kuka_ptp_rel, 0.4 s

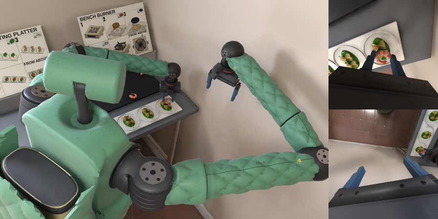R joints 93 48 -78 116 -82 102 -111, 679 -178 414, 0 0 -100, 0 100 0, 110. L joints 70 37 -85 93 73 -83 -87, 813 145 60, 0 0 -100, 60 -80 0, 42. Torso joints 807. Base. Camera -382 -510 1365, 61 34 -71, 57 -81 10

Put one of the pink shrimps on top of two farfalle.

L: PTP_REL {A1 -0.07, A2 0.19, A3 0.00, A4 0.17, A5 -0.04, A6 0.05, A7 -0.01}
L: GRIP(38.2)
